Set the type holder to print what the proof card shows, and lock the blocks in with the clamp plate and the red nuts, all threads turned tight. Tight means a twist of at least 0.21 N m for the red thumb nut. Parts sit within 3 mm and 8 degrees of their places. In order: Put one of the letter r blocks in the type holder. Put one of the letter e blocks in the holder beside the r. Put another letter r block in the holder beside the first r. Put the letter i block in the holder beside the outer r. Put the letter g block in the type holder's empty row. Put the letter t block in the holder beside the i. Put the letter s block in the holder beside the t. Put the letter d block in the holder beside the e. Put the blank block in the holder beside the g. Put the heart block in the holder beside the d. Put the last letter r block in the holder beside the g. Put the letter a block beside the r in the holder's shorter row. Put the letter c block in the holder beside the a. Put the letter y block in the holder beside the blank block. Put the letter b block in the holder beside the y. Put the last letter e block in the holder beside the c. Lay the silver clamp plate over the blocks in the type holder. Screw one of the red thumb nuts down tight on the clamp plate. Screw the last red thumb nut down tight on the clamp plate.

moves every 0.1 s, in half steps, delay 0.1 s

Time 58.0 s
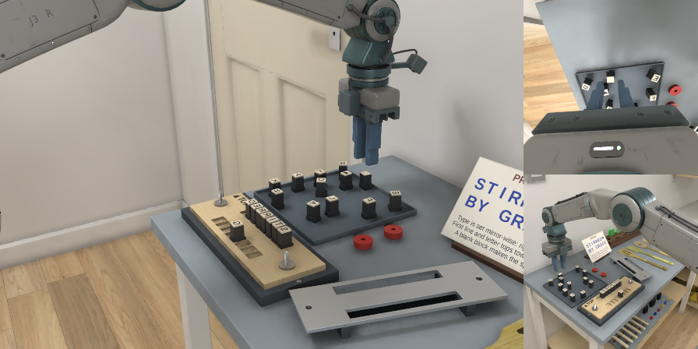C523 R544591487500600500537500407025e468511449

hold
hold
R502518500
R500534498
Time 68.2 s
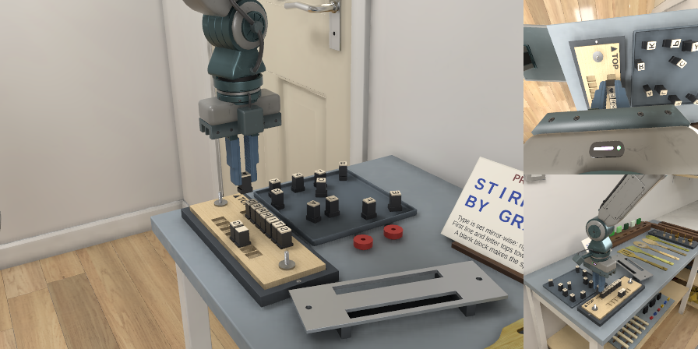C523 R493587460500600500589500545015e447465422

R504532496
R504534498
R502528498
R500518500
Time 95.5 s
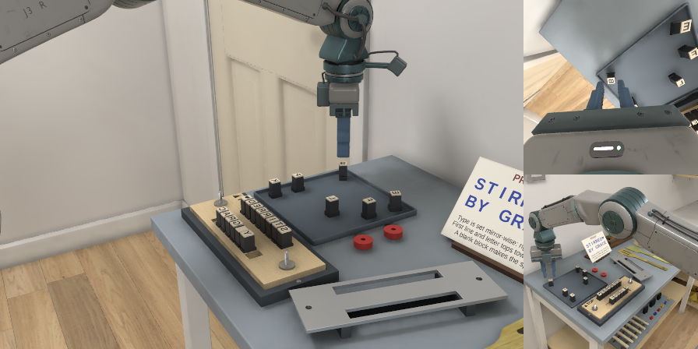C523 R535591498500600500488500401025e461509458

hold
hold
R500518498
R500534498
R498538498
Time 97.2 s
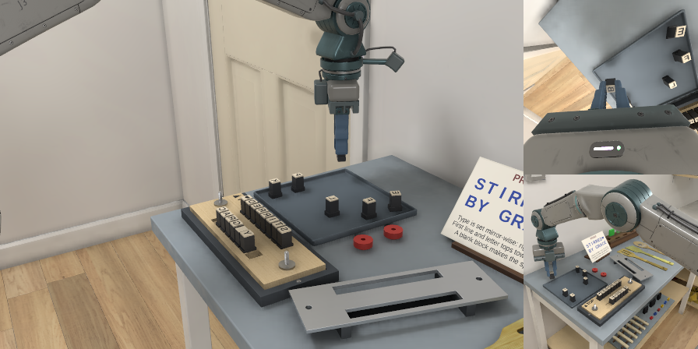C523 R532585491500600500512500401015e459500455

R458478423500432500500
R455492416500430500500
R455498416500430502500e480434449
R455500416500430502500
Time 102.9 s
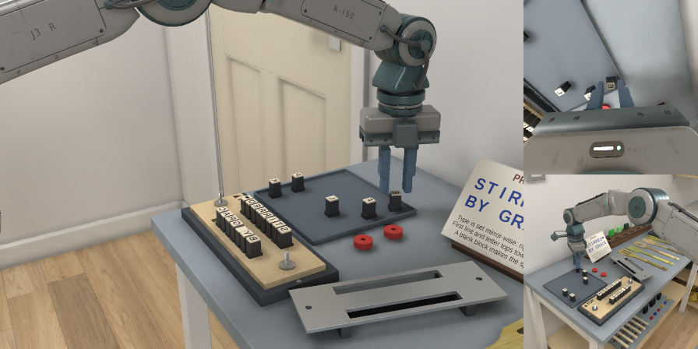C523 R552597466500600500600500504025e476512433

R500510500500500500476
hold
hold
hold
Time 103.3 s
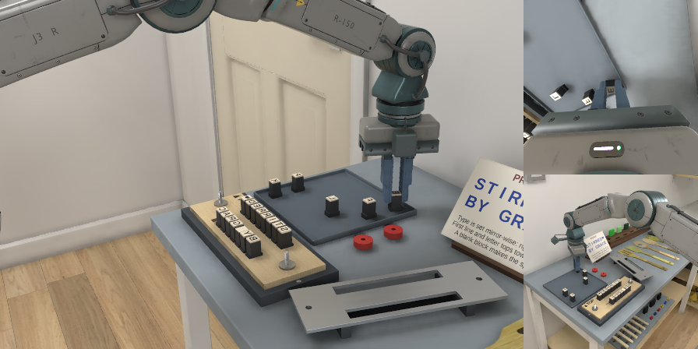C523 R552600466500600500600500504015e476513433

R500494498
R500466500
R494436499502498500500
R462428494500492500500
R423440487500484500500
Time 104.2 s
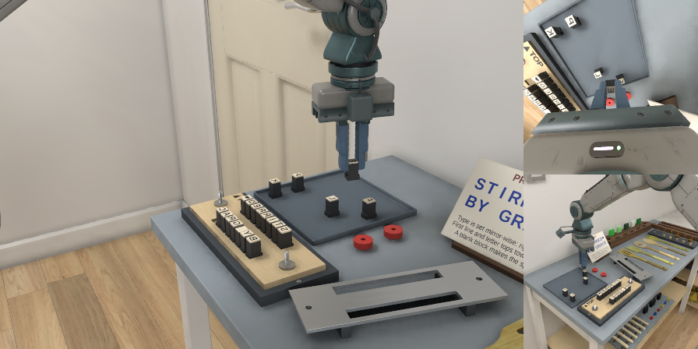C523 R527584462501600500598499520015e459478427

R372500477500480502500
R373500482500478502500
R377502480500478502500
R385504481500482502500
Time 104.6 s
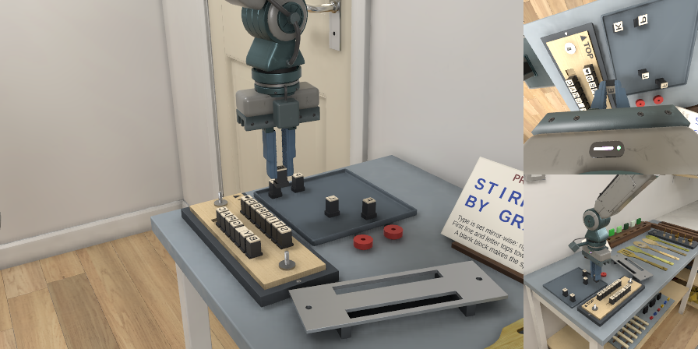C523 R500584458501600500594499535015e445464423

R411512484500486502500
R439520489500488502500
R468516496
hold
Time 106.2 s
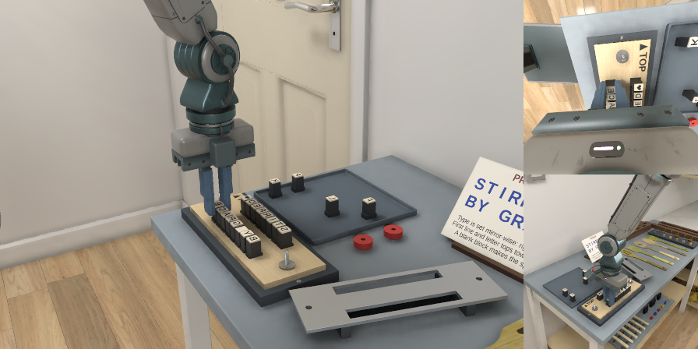C523 R483597455499600500590500544015e446465425

hold
R500500500498500500510
hold
R500500500
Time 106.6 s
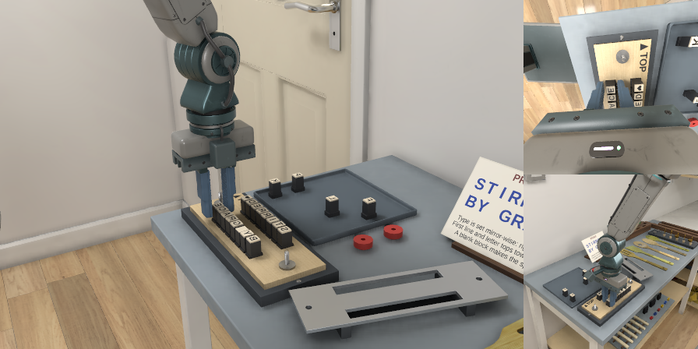C523 R483597455500600500590501544025e446465426

hold
R502484498502502500500
R502458498500508500500
R516446484500524500540
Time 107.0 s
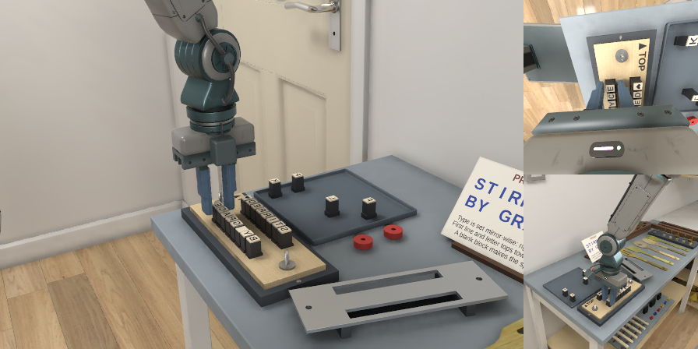C523 R484591454500600500592500540025e444463424

R542452463500544500540
R563470445500560500540
R569486437500564500534
R572496436498564500500
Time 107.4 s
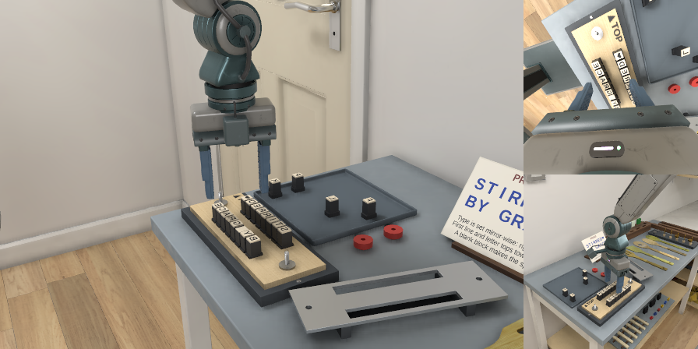C523 R495585444500600500600500504092e443461419

R574500434498566500500
R572502434500566500500
R572502436500564500500
R574500434498564500500
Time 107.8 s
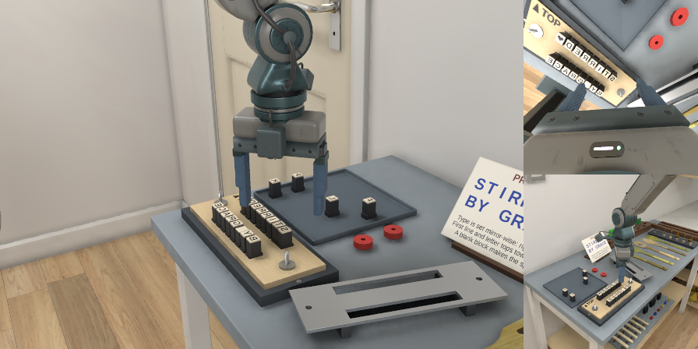C523 R510585430500600500590501456092e450466416

R574500436498564500500
R572500434500564498500
R572502434500566498500
R570502435498564500500
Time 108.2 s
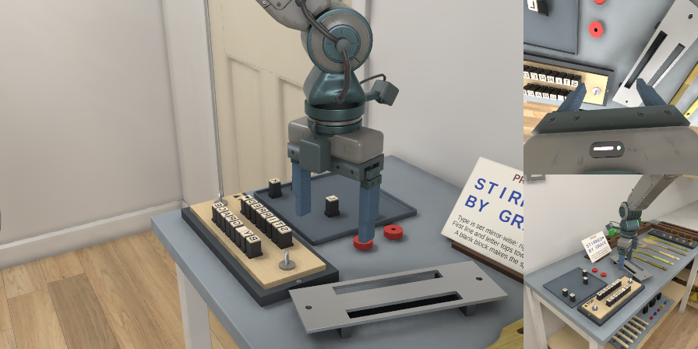C523 R526585415500600500559500419092e457473414

R567504439498560500500
R558508448500550500500
R542514463500540500500e528536499
R525514479500526498500e518526504
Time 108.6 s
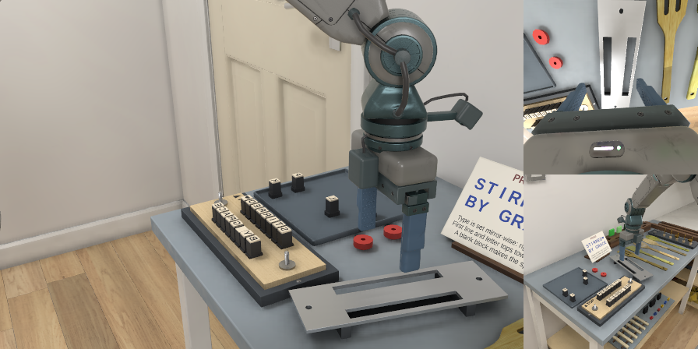C523 R538587404499600500524500403092e465482413

R509506491e506510503
Re500500500
hold
hold
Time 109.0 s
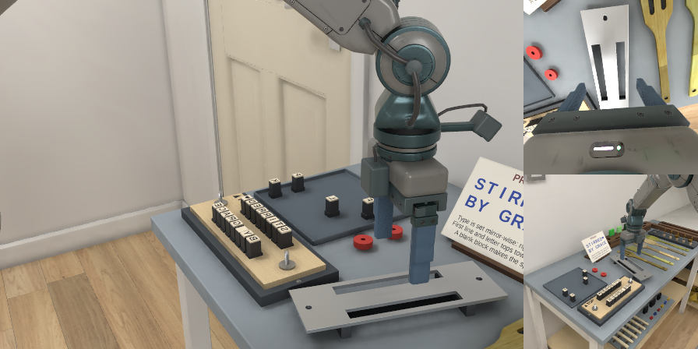C523 R539588403500600500519500402092e466483413

R500500502
hold
R500500502
hold
hold
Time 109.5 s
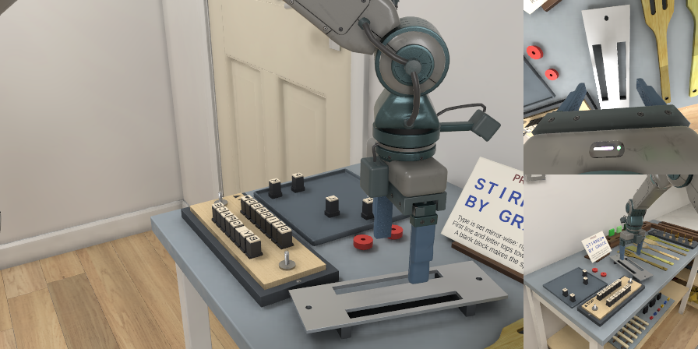C523 R539588403500600500519500402092e466483413

R498530498
R496560496500498500500
R496560496
R498540498
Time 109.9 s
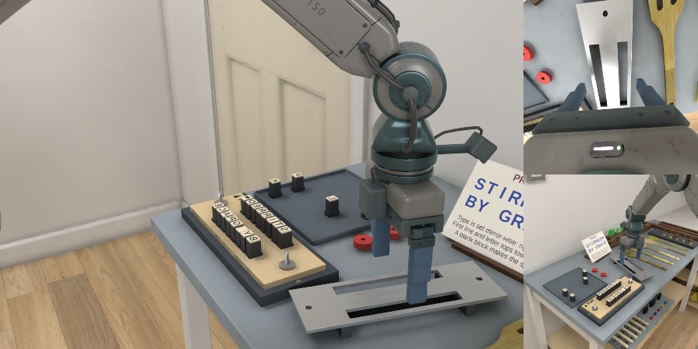C523 R539597403500600500520500402092e469487413

R498524500
R500514500
R500508500
R500504500500500500460
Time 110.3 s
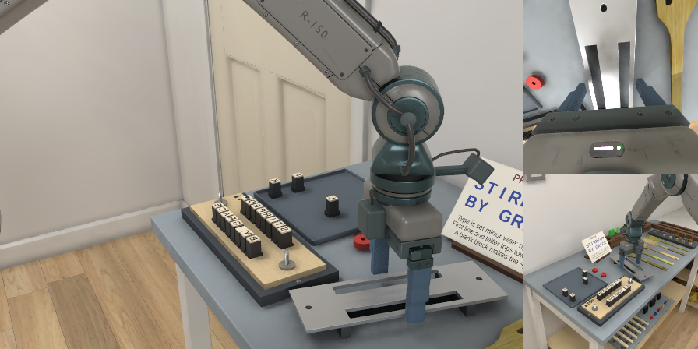C523 R539601403500600500520500402092e470489413

R500502500500500500460
R500500500500500500460
R500500500500500500490
R500496500500500500490
R500478500500500500490
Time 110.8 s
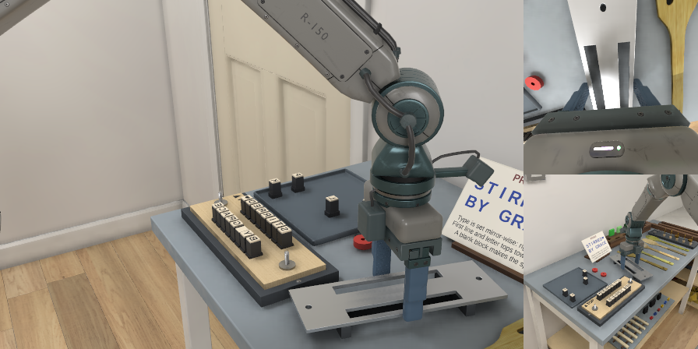C523 R539601403500600500520500402080e470489413

R498458500500502500500
R491446507500510500500
R482446518498518500500
R466460534498530502500
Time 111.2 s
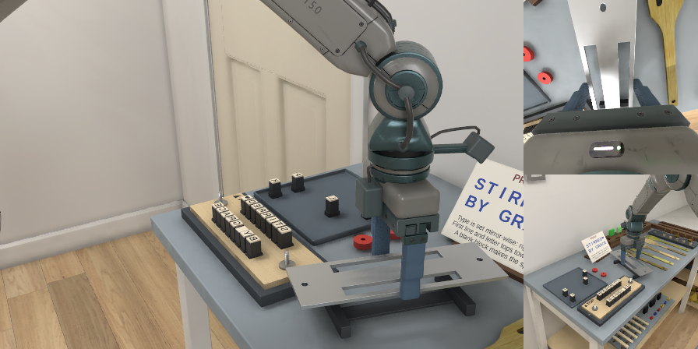C523 R537591404500600500513500401080e466483414

R453480545500540502500
R446492550500546500500
R444496550500546500500
R444496552500546500500
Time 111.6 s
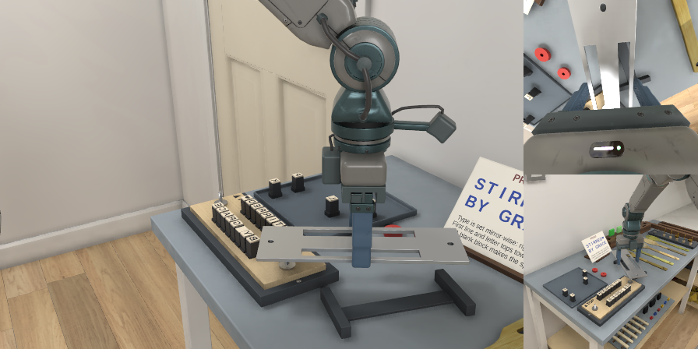C523 R524589416500600500476500403080e458476423

R444498550500546500500
R444498552500546500500
R444498552500546500500
R446498550498544502500
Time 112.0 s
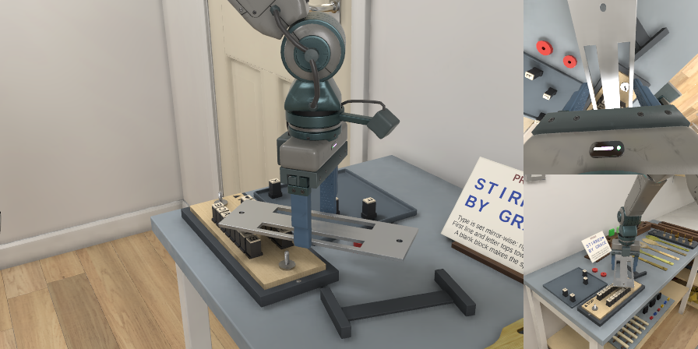C523 R514589426501600500448501415080e450471432

R446498550498544502500
R446500552500544500500
R446502550500544500500
R453504543500540500500
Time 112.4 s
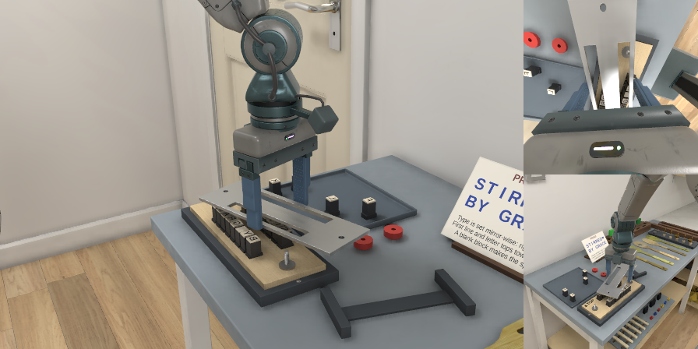C523 R501589439500600500421500439080e441468440

R460508538500534500500
R471512525500526500500
R480514516500520500500
R491510507
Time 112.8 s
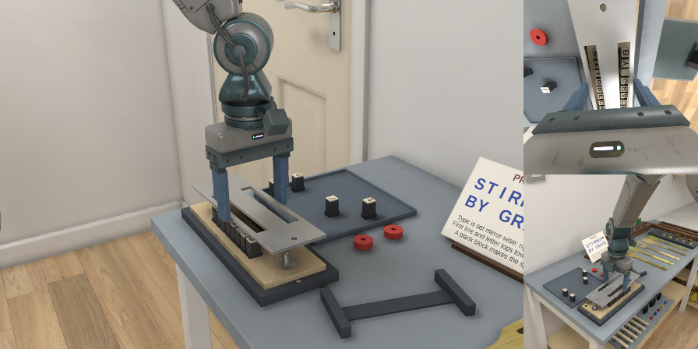C523 R496592443500600500411500454080e437468445

hold
R500498500500500500500
hold
R500500500
R498504500
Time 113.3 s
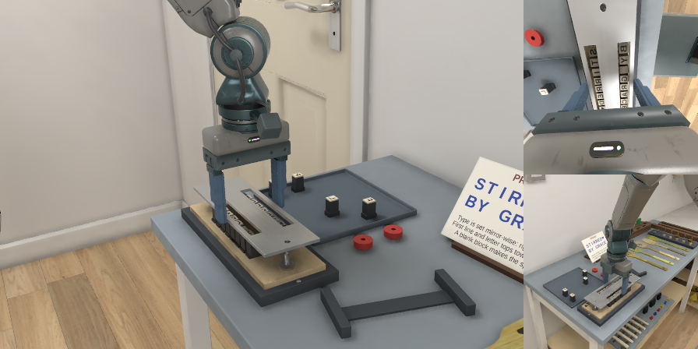C523 R495592444500600500411500455080e437468446

R498508500
R498508500500502500500
R500508500
R500506500
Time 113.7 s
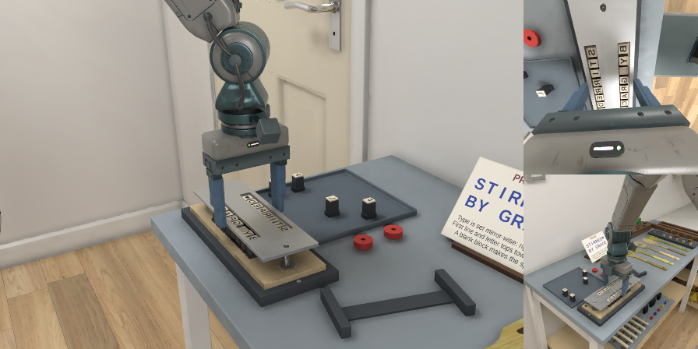C523 R495594444500600500410500456080e438469446

R500506500
hold
hold
hold
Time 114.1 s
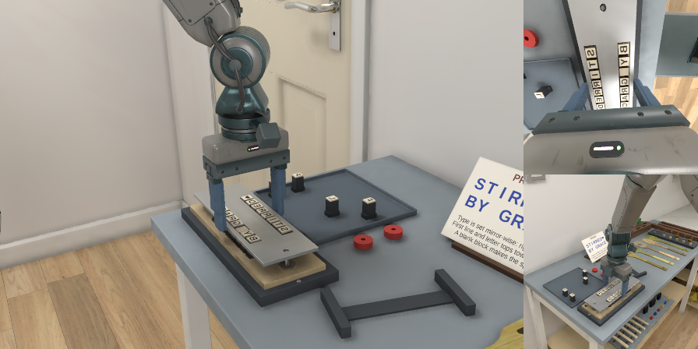C523 R495595444500600500410500456080e439470446

hold
hold
R500498498
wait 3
R500508500
R500514500
R500516498
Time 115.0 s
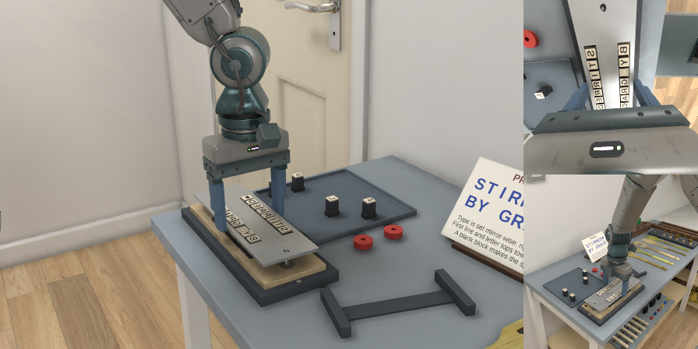C523 R495596444500600500410500456080e440470446

R500512498
R500508500
R500506500
hold
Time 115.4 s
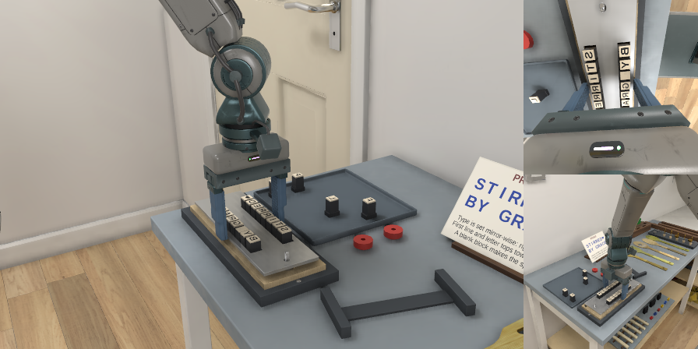C523 R495599444500600500410500456080e441471446

R498504498500500500511
hold
hold
hold
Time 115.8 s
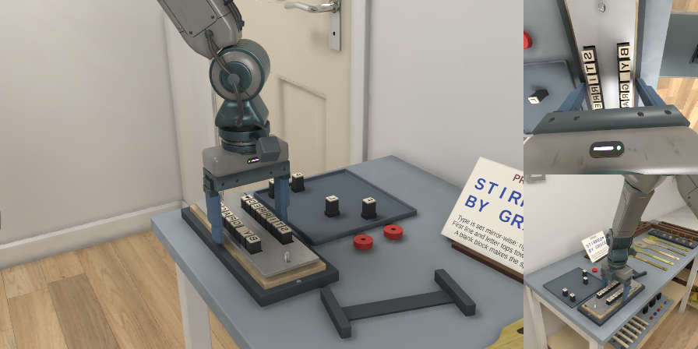C523 R495599443500600500410501456091e441472446

R500494502
R502468500500498500500
R506444501500488500460
R523448497500454500460
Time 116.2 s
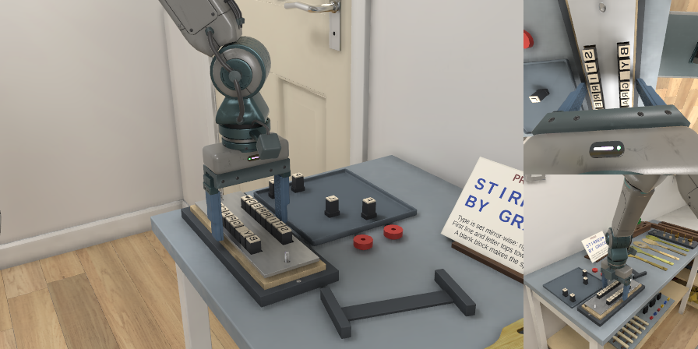C523 R495595444500600500411500454091e438468445

R545468495500422502460
R559486493500406502500
R563494491500400500500e542514470
R563496491502400500469e544518469
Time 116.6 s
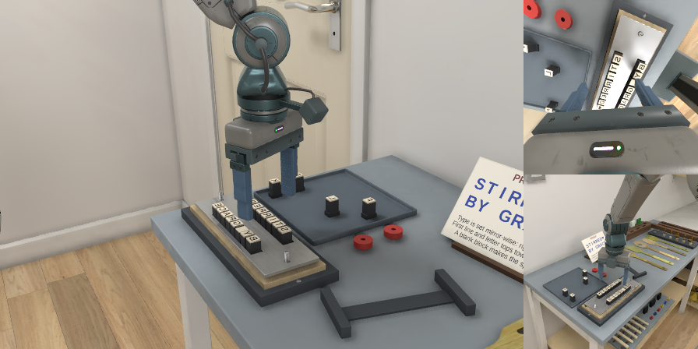C523 R505589442500600500451500413055e444469438

R563498493502400500500
R563502491502400500500
R563502493502400500500
R563504493502400500500
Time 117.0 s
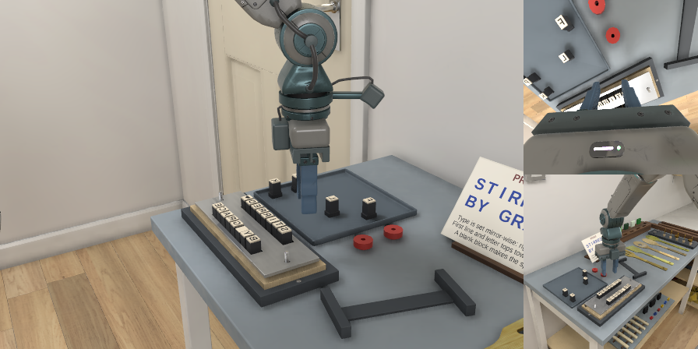C523 R520588440499600500532500405039e454474430

R561508493502400498500
R557516492502404498500
R549522493500410500500
R535526496500428500500
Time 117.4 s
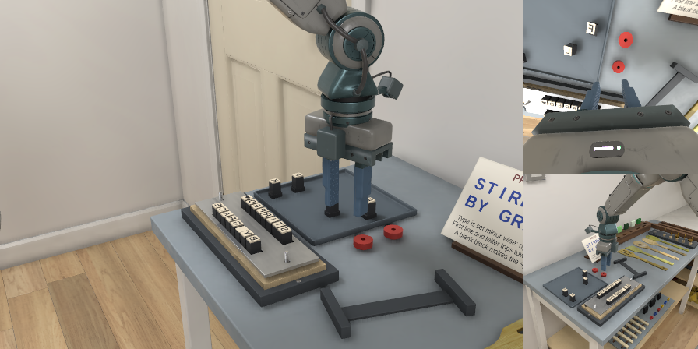C523 R532591439500600500582500443039e464482423

R518526498500446498500
R506516499502470498500
hold
R500500500500500500500
